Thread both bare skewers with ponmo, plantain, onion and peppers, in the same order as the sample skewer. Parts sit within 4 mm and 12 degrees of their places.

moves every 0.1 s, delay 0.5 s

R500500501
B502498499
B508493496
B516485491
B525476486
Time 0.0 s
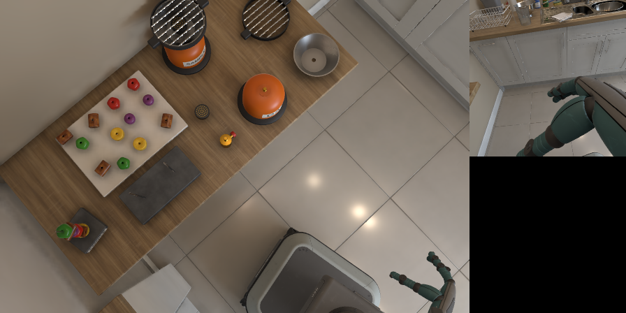C580 R592713233457566561590529532081t513490603i518589604m503590605e528702151

B533468482
B540462479
B544457476
B548453473
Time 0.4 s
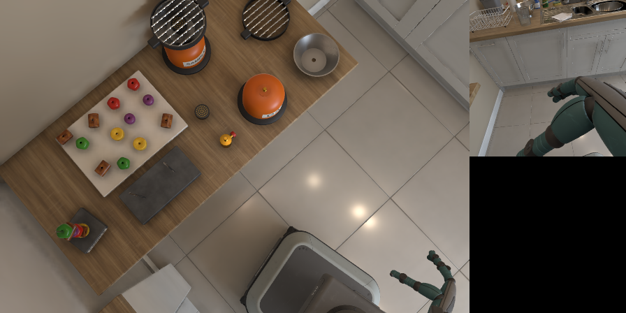C580 R592713236458566562591528532081t513490603i518589604m503590605e527702155

B551451471
R500500502 B552450471
B551450471
B550451472
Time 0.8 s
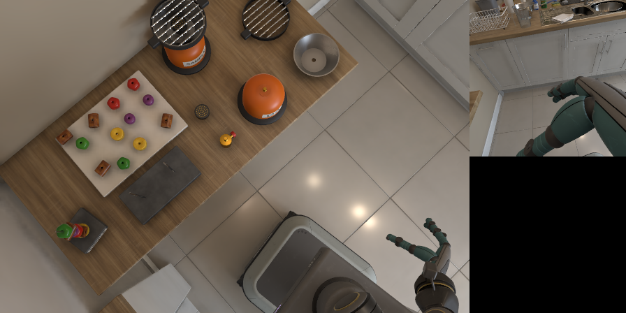C580 R592713257461566564592529526081t513490603i518589604m503590605e523702179

B547454474
B542459477
B536465480
B530472484
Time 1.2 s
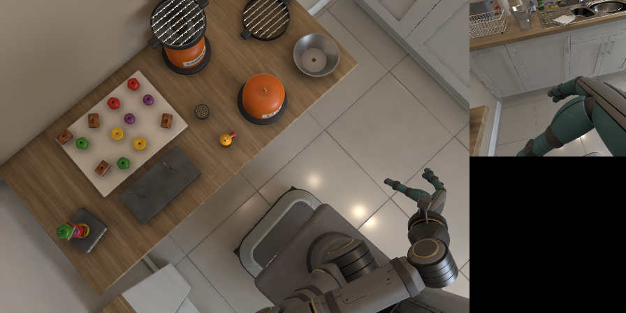C580 R593713281466566567594528520081t513490603i518589604m503590605e519702204

B522480488
B513488493
hold
hold
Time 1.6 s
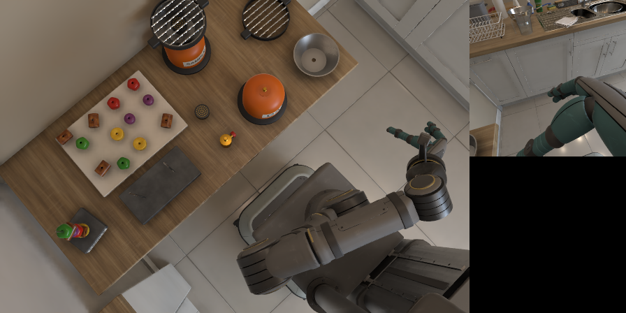C580 R596713306471566569595529513081t513490603i518589604m503590605e517702235

hold
hold
hold
hold
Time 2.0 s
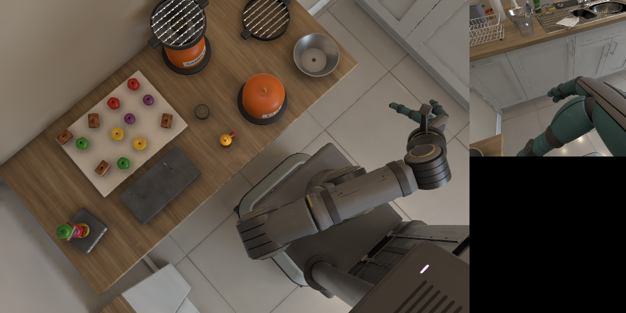C580 R598713316473566570595529510081t513490603i518589604m503590605e517702251

Ri499500500m500492500
Ri497500500m500471494
Ri496500500m501454476
Ri496500500m502459464
Rm503478468
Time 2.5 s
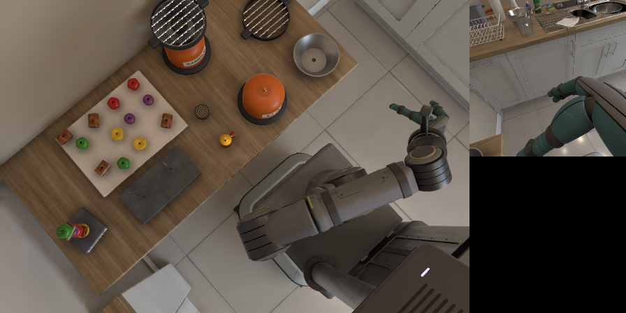C580 R598713315473566570595529510081t513490603i518589604m503590605e517702250

hold
hold
Rm500499495
hold
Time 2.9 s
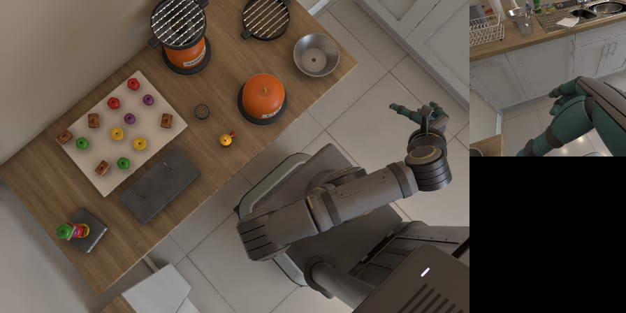C580 R598713315473566570595529510067t513490603i514589604m503550591e517702250

R500499503500498500500
R499498508500495499500
R499497515500490497500
R498496523500484495500
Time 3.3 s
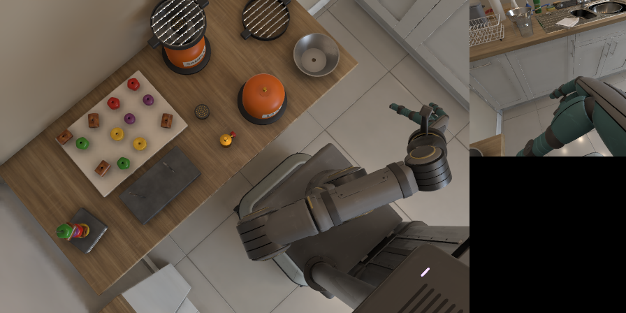C580 R598713315473566570595529510061t513490603i513589604m505537566e517702250

R496496531500478493500
R493496540500472492500e541469481
R488497549500467490500e551465482
R482499558501463489500e560461487
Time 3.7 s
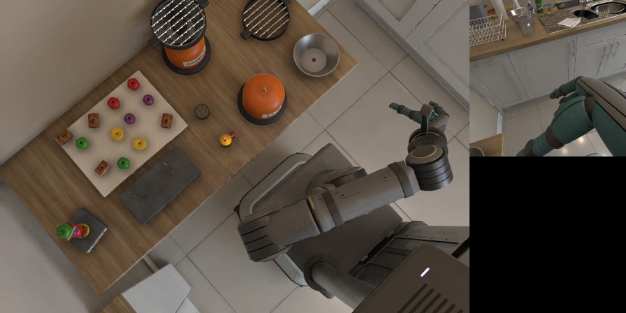C580 R598712316471566569595528513060t513489603i513589604m505536562e517701250

R474503566502459487500e566460496
R462509573503456487500e570460507
R446517575503454487500e570463519
R425524570503452489500e566469527
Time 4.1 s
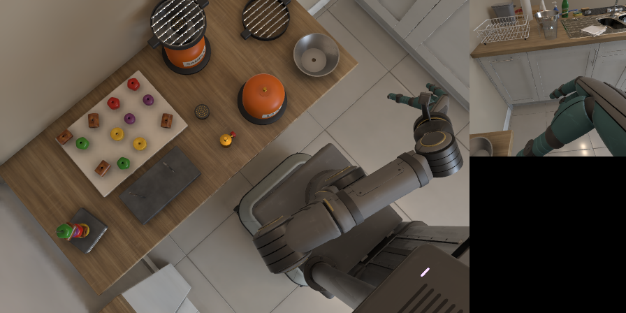C580 R597711325461569561592522534060t513489603i513589604m505536562e525695246

R400527553503450494500e557477529
R377527529503448500500e547484526
R364525503502447505500e538489523
R360522479501447508500e531492522
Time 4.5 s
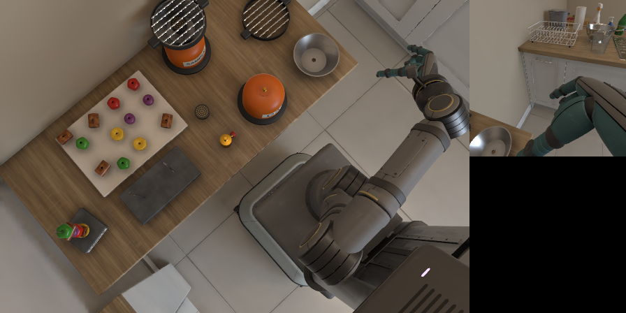C580 R587713346447575539567509573060t513489603i513589604m505536562e549680244

R365520460500448509500e525494522
R374517446500451510500e519495523
R387516436499454510500e514496523
R401514430499458509500e510497522
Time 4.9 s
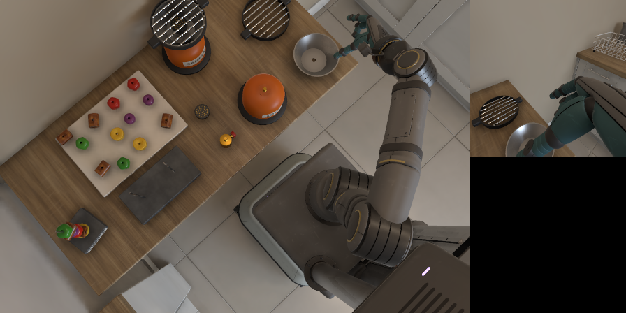C580 R560720358438577514528505596060t513489603i513589604m505536562e562674250

R416512428499462508500e506497520
R431510430498467508500e503498518
R445508435498471507500e500498516
R458507444498477506500e499499513
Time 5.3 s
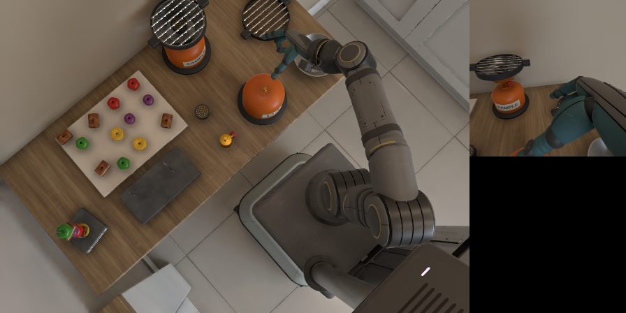C580 R515727345434571476470505595060t513489603i513589604m505536562e571672259

R469505455499482505500
R479503467499487503500
R488502480
R494501490499496501500
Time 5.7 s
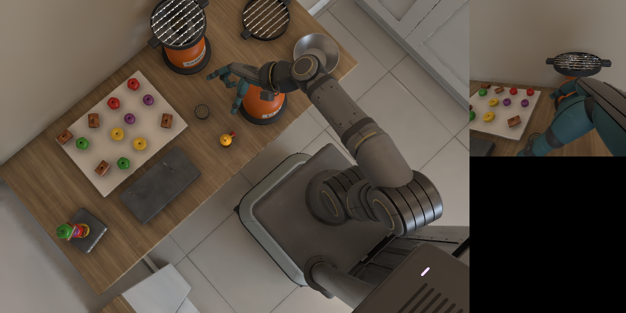C580 R494730326441567454440502580060t513489603i513589604m505536562e573671263

R498500497
hold
hold
hold
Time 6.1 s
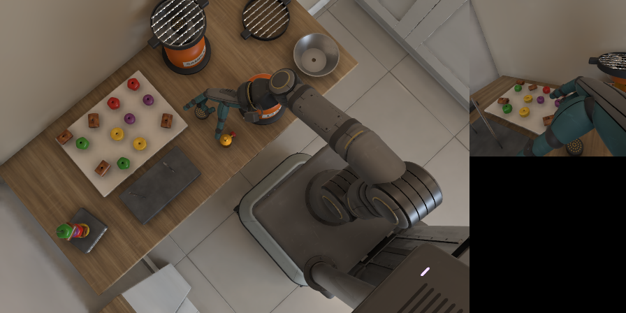C580 R484731312448564443426500567060t513489603i513589604m505536562e573671266

hold
hold
R500499502
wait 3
R495504502t500502501i500493502
R489508504t500508501i500491501
R478516507500502500500t500510501i500492501
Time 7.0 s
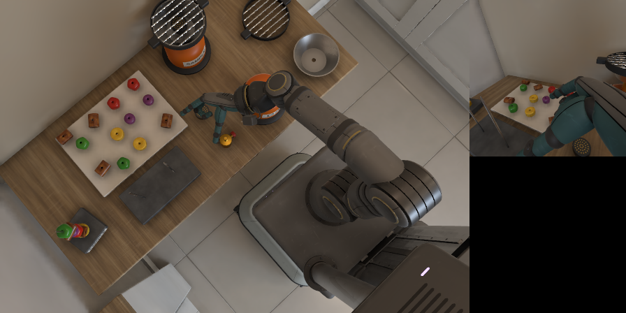C580 R483731310449563441424500565060t513489603i513589604m505536562e572671267

R468523510499503501500t500505501
R459530511498505501500
R455535513498506502500t500501500
R453538512498506502500
R453540510498506502500t500501499
R455540508498506502500i500497500
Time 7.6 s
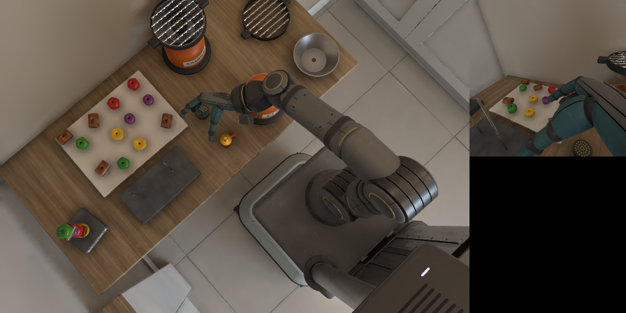C580 R481733311449563441425500566051t513495604i513580605m505536562e570670269

R458538506499506501500t500506501i500492501m500500498
R467532504t500501500i500501500m500501500
R476525501500503501500i500503500m500500501
R486515500m500500501
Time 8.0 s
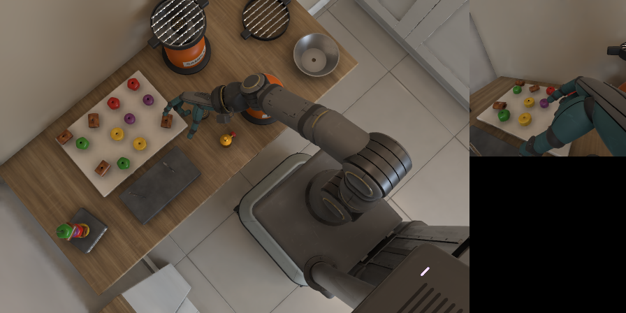C580 R466744315445561443428500570047t513499605i513579605m505536562e557672283

R493508500
Rt500499500
hold
hold
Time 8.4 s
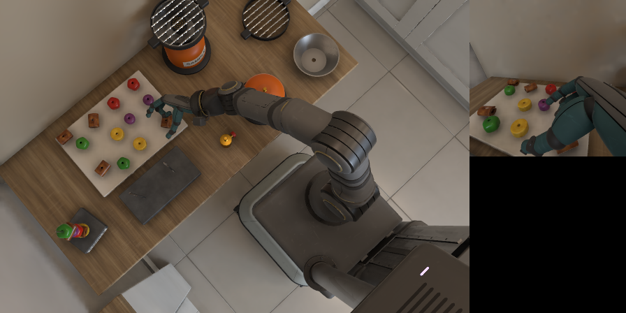C580 R455754317442559445431500573042t513502605i513575606m505537561e549676290

hold
R493502493t500504500i500496500
R485505485499500500500
R479510480t500504500
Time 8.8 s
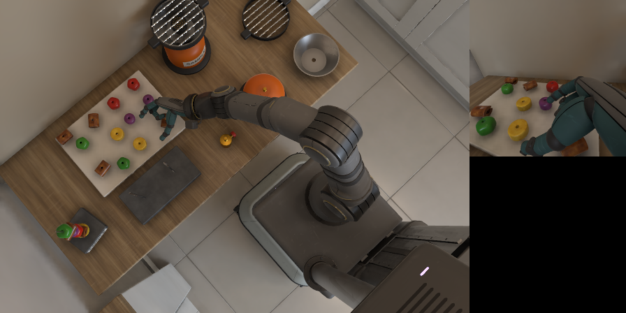C580 R451758317440559445432500574045t513500605i513579606m505537562e545678292

R478514479t500504500i500497500
R482518482i500497500
R486520486t500503500i500497500
R491520491t500503500i500496500
R495517495t500503500
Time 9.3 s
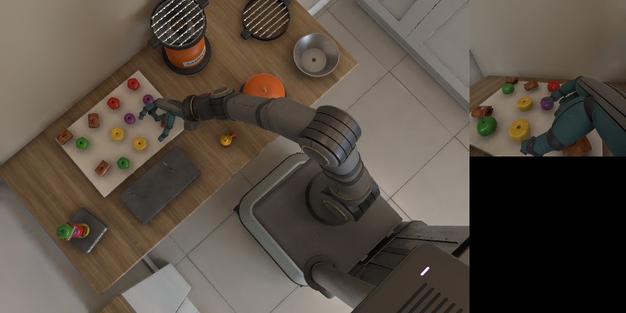C580 R450758315440559445432500574042t513502605i513576606m505537562e544679292

R498511498t500503500i500496500
Rt500503500i500496500
Rt500503500i500496500
Rt500504500i500495500
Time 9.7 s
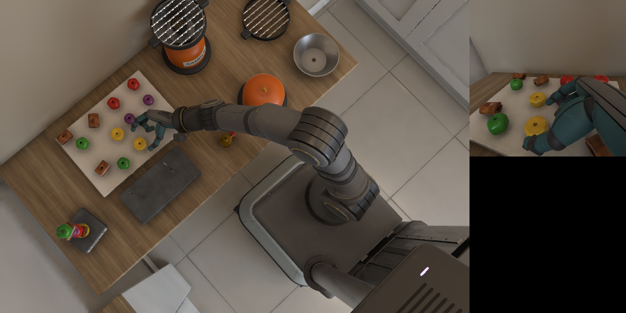C580 R443764309440558445432500574036t513506605i513572606m505537562e538682293

Rt500504500i500495500
Rt500504500i500494500
Rt500504500i500494500
Rt500504500i500494500
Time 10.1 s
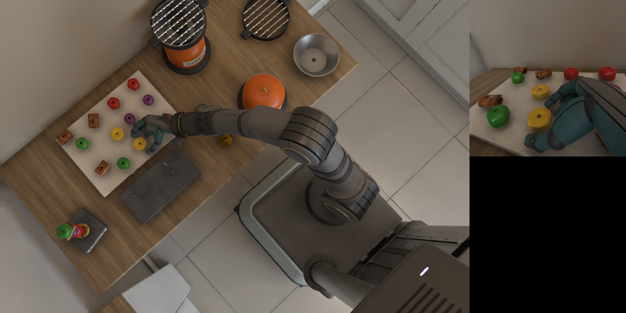C580 R442768308440558445432500574030t513510605i513567606m505537562e536684294

Rt500504500i500494500
Rt500501499i500497499
Rt500506499i501493498m500500499
Rt500510498i501490497m500500497
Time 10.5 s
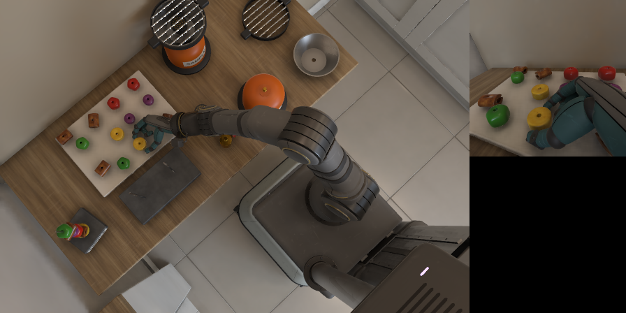C580 R442768308440558445432500574023t513513605i513562606m505537562e536684294

R500499500t500512498i501489497
R501494501t501512498m500500497
R503487501m500500497
R506474501
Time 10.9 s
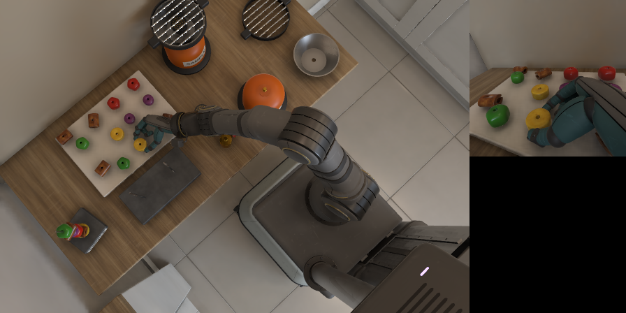C580 R442768308440558445432500574019t513515604i513558606m505536562e536684294

R508461501m500500497
R512448499500501500500
R514439496500504500500
R517433491501509500500m500500498
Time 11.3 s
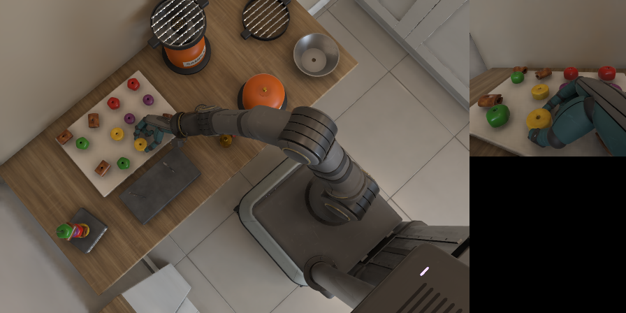C580 R442767308440558445432500574018t512516604i513557605m505537559e536684294

R519432485501513500500
R521433478500517500500
R522438473500519500500m500501498
R519449472500518500500
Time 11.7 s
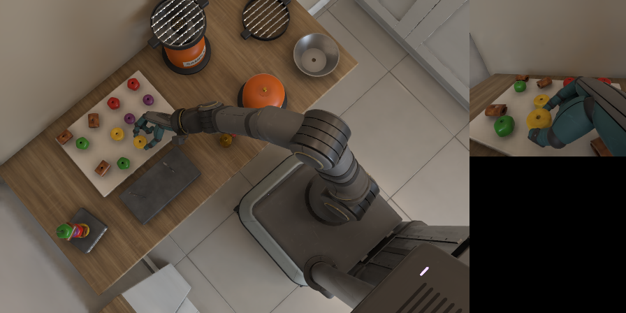C580 R444758308440558445433500574018t513516604i512557605m506537556e542679291

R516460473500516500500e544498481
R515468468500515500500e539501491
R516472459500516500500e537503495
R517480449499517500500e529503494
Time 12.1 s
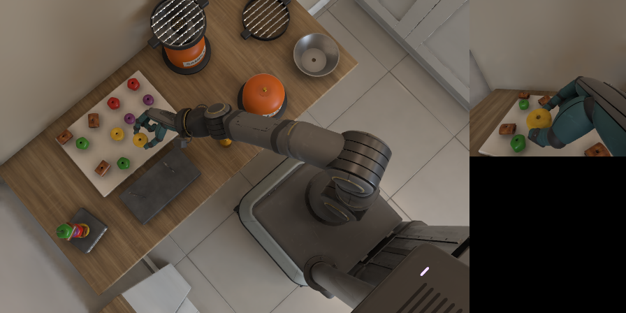C580 R449738305435559452441500581018t513516604i512557605m506537554e557672278

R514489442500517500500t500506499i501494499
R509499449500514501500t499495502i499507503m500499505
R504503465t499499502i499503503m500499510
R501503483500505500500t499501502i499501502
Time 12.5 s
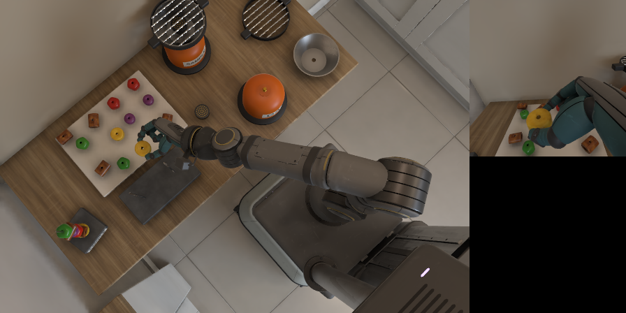C580 R454724296427559465457500590018t513516604i512556605m506538552e571670269

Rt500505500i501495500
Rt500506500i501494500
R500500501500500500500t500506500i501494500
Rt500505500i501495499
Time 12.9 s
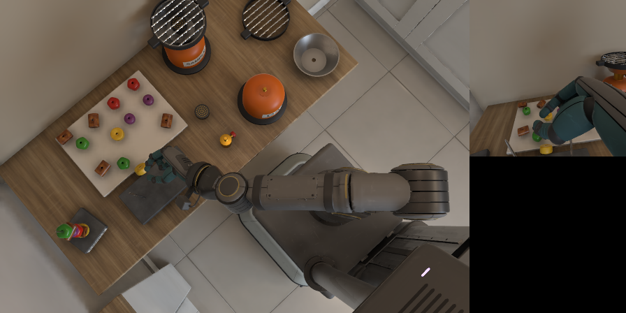C580 R458719280422559478473500596003t513526603i514547604m506537553e578671267

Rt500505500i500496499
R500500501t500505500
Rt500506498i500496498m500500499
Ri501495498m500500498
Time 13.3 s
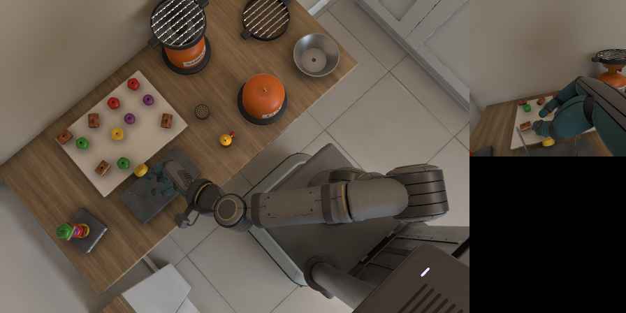C580 R458720276421559481477500597001t513528605i514547606m506537562e577671267

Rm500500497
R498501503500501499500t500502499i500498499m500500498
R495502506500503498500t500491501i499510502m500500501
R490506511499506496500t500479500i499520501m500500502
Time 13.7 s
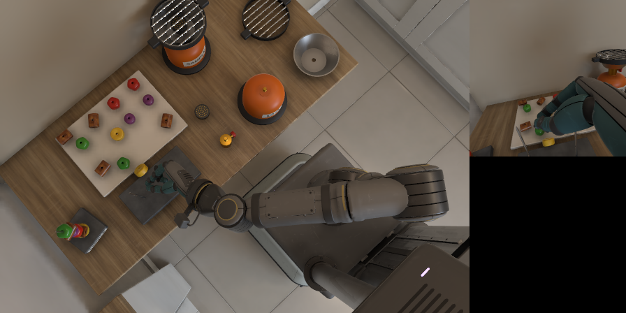C580 R458720276421559481477500597000t513533605i514543605m506537562e577671267

R485510517499510493500t500476500i499523500m500500503
R482514520498513490500i499519499
R481518522498516487500
R481520522496517485500
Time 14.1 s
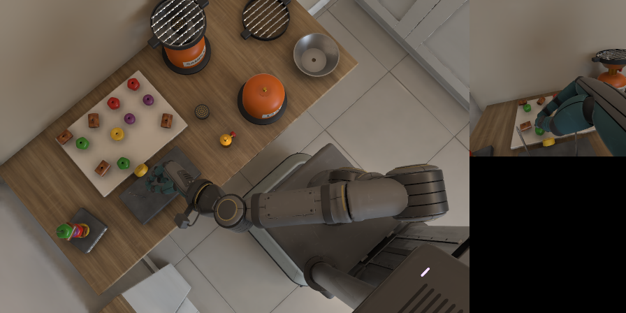C580 R458720276421559482477500597000t512533604i514543605m506537560e576671267

R483522520495518483500
R485522519494517482500
R487522516493517482500
R488522515493516482500
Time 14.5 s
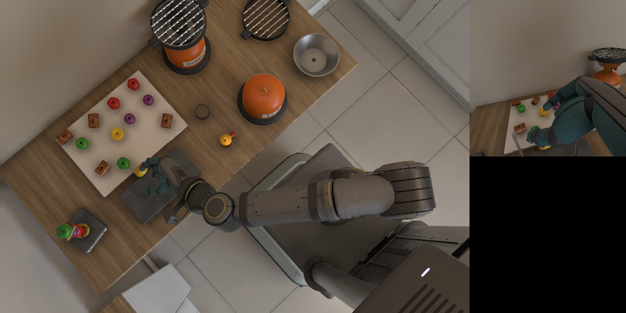C580 R455723280423563487485502599027t512511605i513565606m506537562e570670268

R489522513492515482500
R490523512491515481500
R491523510490514481500
R492524509489514481500
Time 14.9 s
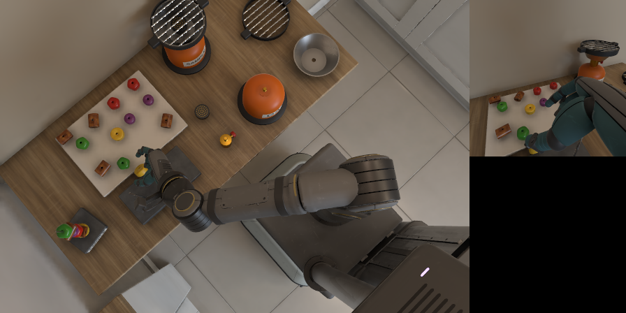C580 R449729286433575497504507600033t512508605i512570605m506537563e556672271

R492524508489513482500
R493524506488513482500
R494525505488513482500
R495526502487512482500
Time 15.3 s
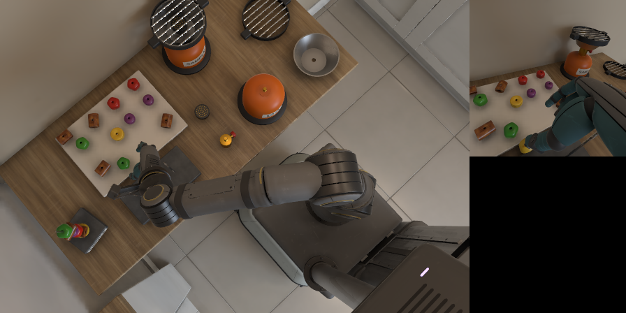C580 R446737291451587500524513596033t512508605i512570605m506537563e539677275

R496527501487512482500
R498526498488511483500
R499524497489510484500
R500521496490508487500
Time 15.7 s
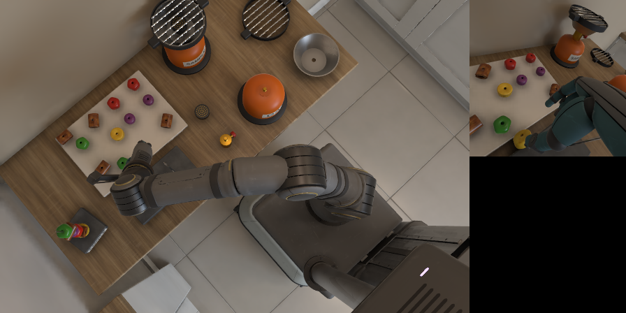C580 R444744293466594496538518591033t512508605i512570605m506537563e530683277

R501516496492506490500
R501511497495504494500
hold
hold
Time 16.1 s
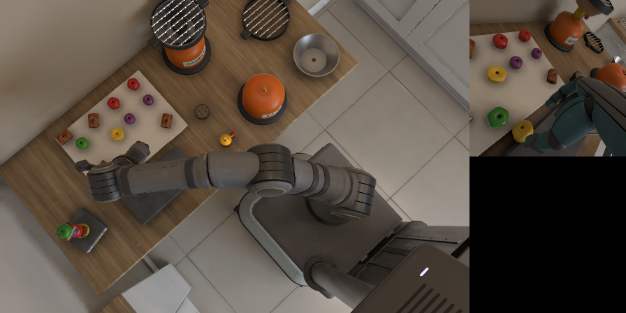C580 R443752293483598486553521582033t512508605i512570605m506537563e518695280

hold
hold
R500506500t500501500
R500512500t501505500i501496500m500500499
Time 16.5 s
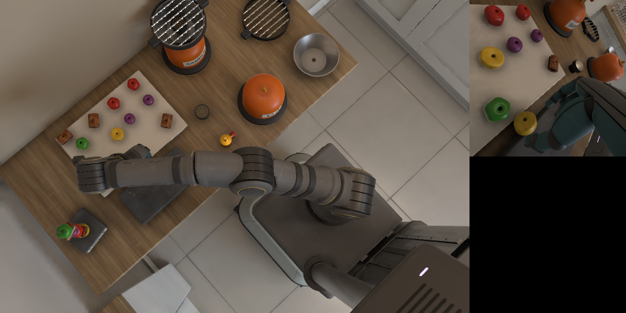C580 R444758291493597478562521576033t512508605i512570605m506537563e511705280

R499517500t500502500i500499500
R499518500t500505500i500496500
R499517500t500499500i500501500
R500514499m500500501
R500511500
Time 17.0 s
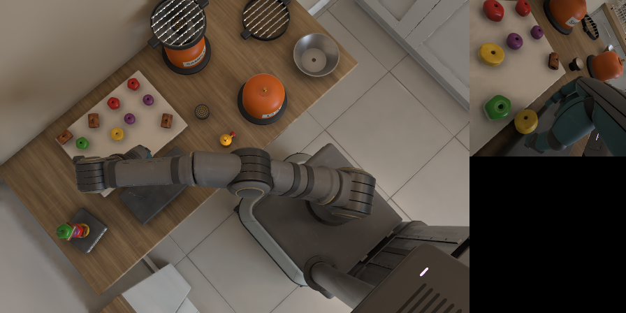C580 R444759291494597478563521575033t512508605i512570605m506537563e511707280

R500507500
hold
hold
hold
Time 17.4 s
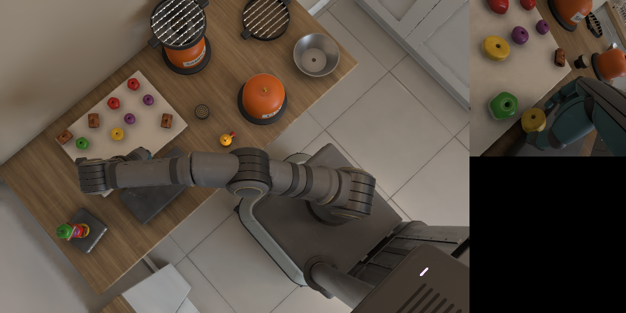C580 R443764290494597478563521575027t512512605i513567606m506537562e510708281

hold
R501500501500499499500t500505500i500495500
hold
Rt500505500i500495500
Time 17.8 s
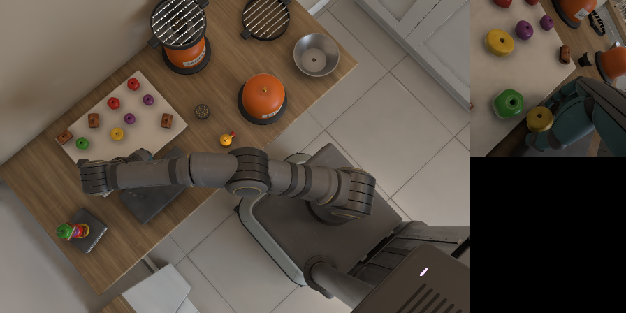C580 R443767290494597478563521575030t512510605i513569606m506537563e510709281

Rt500504500i500495500
Rt500504500i500494500
Rt500504500i500494500
Rt500501500i500498500
Rt501505499i501495499m500500499
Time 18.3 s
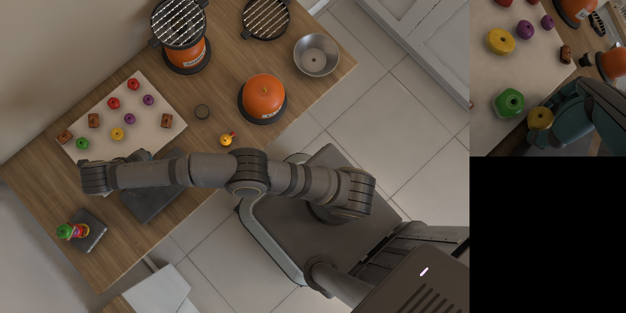C580 R443767290495597478562521576024t512514605i513565606m506537563e509709281

Rt501509498i501491498m500500497
Rt501511498i501489497
Rm500500497
Rt500512498i501488497m500500497
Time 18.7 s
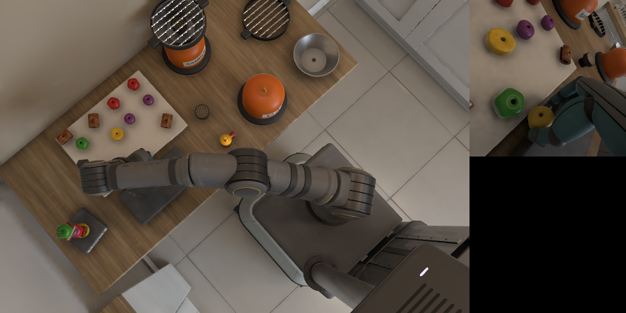C580 R443767290495597478562520576019t512516605i513560606m506537563e509709280

hold
Rt501512498m500500497
hold
R501495502500499501500
